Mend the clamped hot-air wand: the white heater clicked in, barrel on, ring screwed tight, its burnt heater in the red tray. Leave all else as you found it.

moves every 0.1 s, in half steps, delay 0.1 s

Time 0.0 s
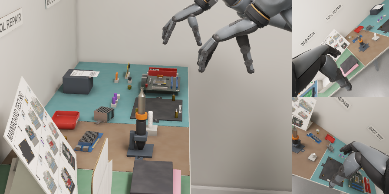C520 R533595667499600500402499519096t517487622i529606624m506607625r482607621e604576734 L553584550500600499598500480096t517513622i529394623m506393625r482393621e631598509

hold
B504500503
B514500510
B527501520
L492504499 B540501530
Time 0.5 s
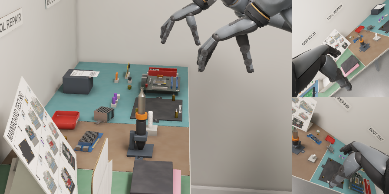C520 R530594665499600500402499517096t517487622i529606624m506607625r482607621e600576734 L552583549499600499598501482096t517513622i529394623m506393625r482393621e630598509

R488506497 B550502537
R492504497 B557502541
B560503544
B561502543
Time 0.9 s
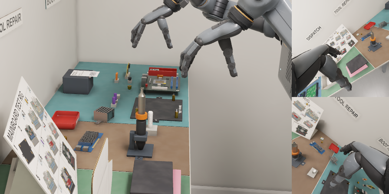C520 R503595651500600500400500506096t517487622i529606624m506607625r482607621e569576728 L539584538500600499600500493096t517513622i529394623m506393625r482393621e623599509

B558502541
B552502536
B543502532
B531501522
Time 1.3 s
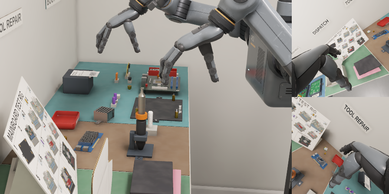C520 R477596633500600500400500493096t517487622i529606623m506607625r482607621e533576718 L526584526500600499600500506096t517513622i529394623m506393625r482393621e614598507

B518501511
R509494505 L507496503
hold
L505496504
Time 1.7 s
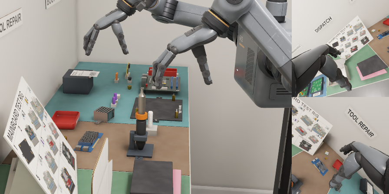C520 R471595629500600500400500490096t517487622i529606623m506607625r482607621e520576713 L523584522500600500600500509096t517513622i529394623m506393625r482393621e610598506

hold
hold
hold
hold
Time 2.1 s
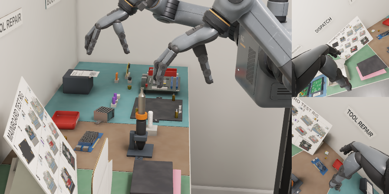C520 R471595629500600500400500490096t517487622i529606623m506607625r482607621e520576713 L524584523500600499600500509096t517513622i529394623m506393625r482393621e610598506

hold
B500500500
Lr500505501
Lr502527499
